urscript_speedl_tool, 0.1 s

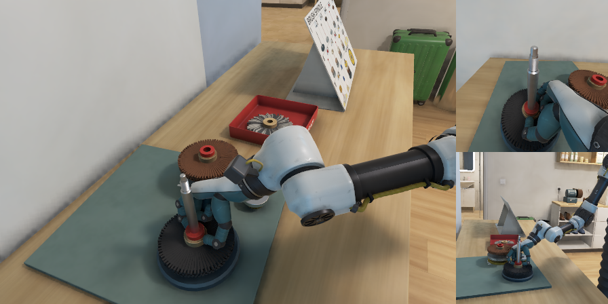R -83 420 298, -37 83 -42, -75 0 66, 21, tips 16 22 107, 17 71 108, 6 45 63, -10 43 56, -22 42 51. Base. Camera 1250, -4 62 78, 100 6 0

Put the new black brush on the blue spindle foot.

speedl(in_tool([0.000, 0.000, 0.000, 0.00, 0.00, 0.00]), a=5)
rq_move(240)
set_thumb([0.000, -0.090, 0.030])
set_index([-0.010, 0.080, 0.030])
set_middle([0.000, 0.000, 0.000])
set_ring([0.000, 0.000, 0.000])
set_little([0.000, 0.000, 0.000])
set_base([0.000, 0.000, 0.00])
